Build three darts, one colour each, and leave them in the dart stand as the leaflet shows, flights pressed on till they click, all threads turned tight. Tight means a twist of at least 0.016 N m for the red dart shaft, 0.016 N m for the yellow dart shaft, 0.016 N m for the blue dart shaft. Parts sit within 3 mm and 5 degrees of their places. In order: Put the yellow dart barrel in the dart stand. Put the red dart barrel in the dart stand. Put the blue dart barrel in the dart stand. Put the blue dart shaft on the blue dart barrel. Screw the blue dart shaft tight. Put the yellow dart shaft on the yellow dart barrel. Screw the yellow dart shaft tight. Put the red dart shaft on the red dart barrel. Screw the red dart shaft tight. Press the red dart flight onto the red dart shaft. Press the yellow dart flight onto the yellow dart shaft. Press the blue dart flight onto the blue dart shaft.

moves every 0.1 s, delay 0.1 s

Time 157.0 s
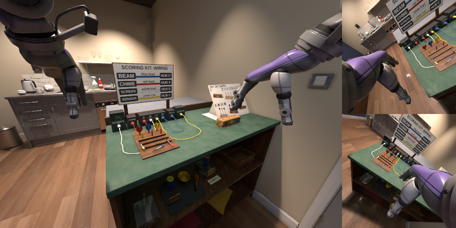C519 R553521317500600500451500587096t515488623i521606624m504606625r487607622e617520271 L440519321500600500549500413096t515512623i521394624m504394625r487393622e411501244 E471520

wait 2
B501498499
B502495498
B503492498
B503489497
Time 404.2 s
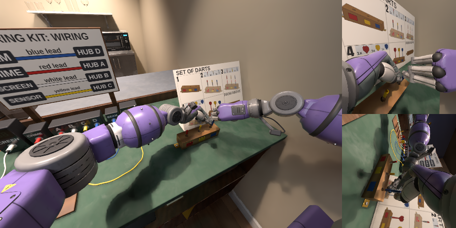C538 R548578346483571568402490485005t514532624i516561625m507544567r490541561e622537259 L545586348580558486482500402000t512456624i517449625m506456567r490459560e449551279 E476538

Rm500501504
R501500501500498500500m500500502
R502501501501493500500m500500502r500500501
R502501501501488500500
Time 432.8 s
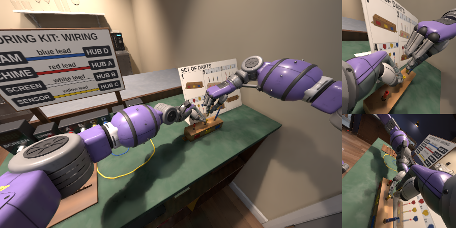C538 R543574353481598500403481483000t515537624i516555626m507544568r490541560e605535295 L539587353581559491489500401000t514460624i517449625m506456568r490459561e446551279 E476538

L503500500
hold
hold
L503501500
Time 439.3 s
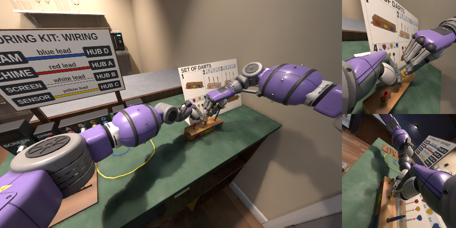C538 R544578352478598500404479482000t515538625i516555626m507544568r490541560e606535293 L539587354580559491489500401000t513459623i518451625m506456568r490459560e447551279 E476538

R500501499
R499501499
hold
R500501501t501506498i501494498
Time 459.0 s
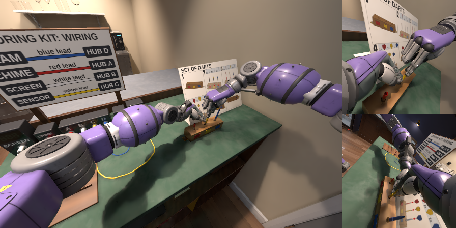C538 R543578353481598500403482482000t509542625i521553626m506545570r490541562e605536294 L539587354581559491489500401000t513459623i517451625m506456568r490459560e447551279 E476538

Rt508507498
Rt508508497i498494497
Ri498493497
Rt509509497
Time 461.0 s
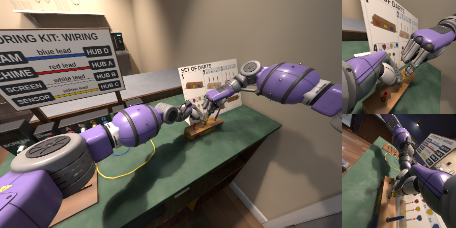C538 R543578353481598500403482482000t509542625i521553626m506545570r490541562e605536294 L539587354581559491489500401000t513459623i517451625m506456568r490459560e447551279 E476538

Ri498494498
Rt509508497i498494497
Ri498493497
Rt509509497
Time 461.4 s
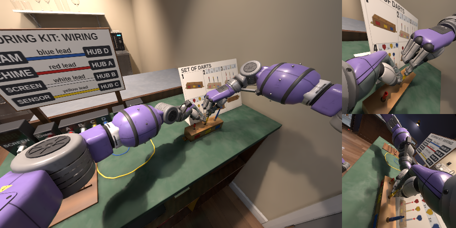C538 R543578353481598500403482482000t510541625i518554626m506544570r490541562e605536294 L539587354581559491489500401000t513459623i517451625m506456568r490459560e447551279 E476538

hold
Rt505498500i499503500
Rt505495500i499506500
Rt504495500i499506500
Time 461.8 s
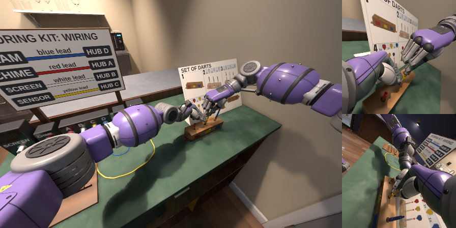C538 R543578353481598500403482482000t511539625i516556626m506544570r490541562e605536294 L539587354581559491489500401000t513459624i517451625m506456568r490459560e447551279 E476538

Rt500498500i502504500
Rt494501500i506500500
Rt491505500i509497500
Rt492506500i507495501
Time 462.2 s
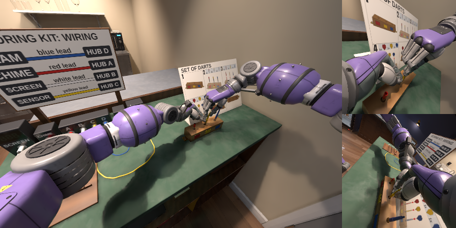C538 R543578352481598500403482482001t510536625i520560626m506544570r490541562e605536294 L539587354581559491489500401000t513459623i517451625m506456568r490459560e447551279 E476538

Rt498507500i503494500
Rt505508499i498492499
Rt509509499i495491498
Rt510506500i496495499
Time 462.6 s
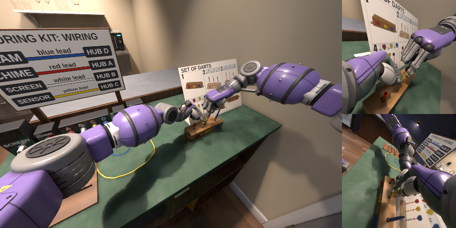C538 R543578352481598500403482482000t507543625i524552626m506544570r490541562e605536294 L539587354581559491489500401000t513459623i517451625m506456568r490459560e447551279 E476538

hold
Ri498496498
hold
Rt508507498
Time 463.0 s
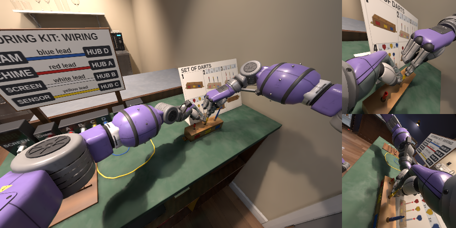C538 R543578353481598500403482482000t509542625i520553626m506544570r490541562e605536294 L539587354581559491489500401000t513459623i517451625m506456568r490459560e447551279 E476538

Rt508508498i498494498
Rt508508497
Ri499493497
Rt508509497
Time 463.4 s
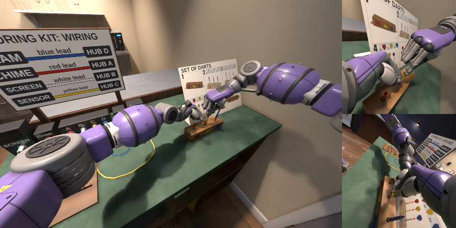C538 R543578353481598500403482482000t510541625i518554626m506544570r490541562e605536294 L539587354581559491489500401000t513459623i517451625m506456568r490459560e447551279 E476538

Rt503500500i499502500
Rt502497500i500504500
Rt502495500i501506500
Rt501497500i503504500
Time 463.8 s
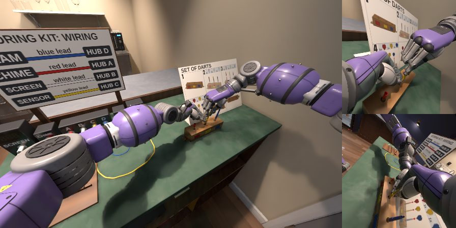C538 R543578353481598500403482482000t510538625i517557626m506544570r490541562e605536294 L539587354581559491489500401000t513459623i517451625m506456568r490459560e447551279 E476538

Rt497500500i504501500
Rt494504500i506497500
Rt494505500i506496500
Rt497506500i503495500
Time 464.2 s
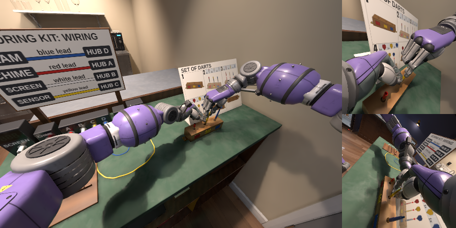C538 R543578352481598500403482482000t507538625i523558626m506544570r490541562e605536294 L539587354581559491489500401000t513459623i517451625m506456568r490459560e447551279 E476538

Rt503507499i499494499
Rt508508499i496492498
Rt509509499i495491498
Rt509504500i497496499
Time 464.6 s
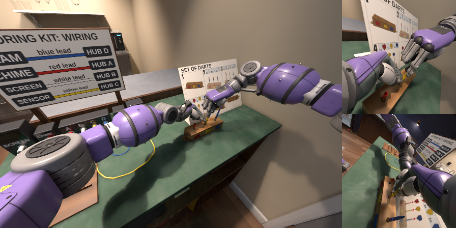C538 R543578353481598500403482482000t508544625i523552625m506544570r490541562e605536294 L539587354581559491489500401000t513459623i517451625m506456568r490459560e447551279 E476538

Ri498497499
hold
Rt508506499
hold
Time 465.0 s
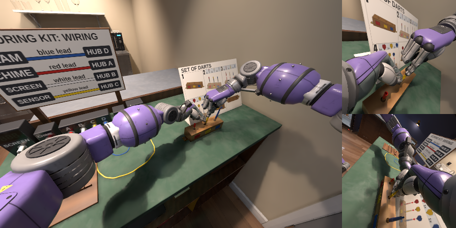C538 R543578352481598500403482482000t509541625i520551626m506545570r490541562e605536294 L539587354581559491489500401000t513458623i517451625m506456568r490459560e447551279 E476538

Rt508507499
hold
Ri499497498
hold
Rt500500499i501504500
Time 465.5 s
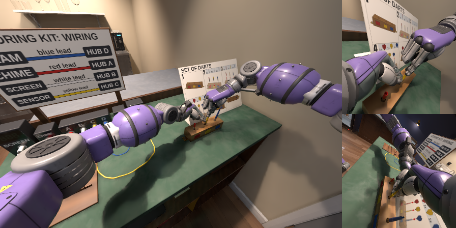C538 R543578352481598500403482482000t508541625i520552626m506544570r490541562e605536294 L539587354581559491489500401000t513458623i517451625m506456568r490459560e447551279 E476538

Rt498498499i503506500
Ri504506500
Ri503503499
Rt498500500i502501500
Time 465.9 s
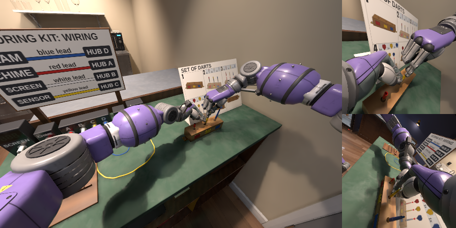C538 R543578352481598500403482482000t507540624i522555626m506544570r490541562e605536294 L539587354581559491489500401000t513458623i517451625m506456568r490459560e447551279 E476538

Rt498502500i502499500
Rt499503500i501498500
Rt502504500i499496499
Rt507506500i497493499
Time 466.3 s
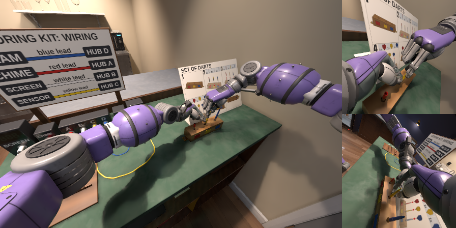C538 R543578352481598500403482482000t505541624i525556626m506544570r490541562e605536294 L539587354581559491489500401000t513458623i517451625m506456568r490459560e447551279 E476538

Rt509508499i495491498
Rt509505500i496496499
Ri498497499
Ri499497499
